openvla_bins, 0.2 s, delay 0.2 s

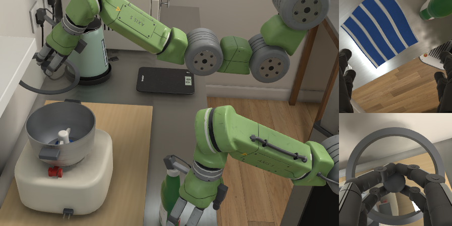R -324 -126 1127, -57 56 60, 27 -56 78, 0, tips 20 -5 144, 18 6 145, -18 11 145, -18 -14 146. L 48 228 894, -15 79 60, 56 -43 71, 126, tips 18 74 147, 18 -74 147, -18 -74 147, -18 74 147. Base. Camera 925, 6 -79 -62

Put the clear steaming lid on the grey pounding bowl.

140 150 106 127 125 110 0 128 128 128 128 128 128 128 128 128 128 128 128 128 128 128 128 128 128 255 128 128 128 128 128 128 128 128 128 128 128 128 128 128 128
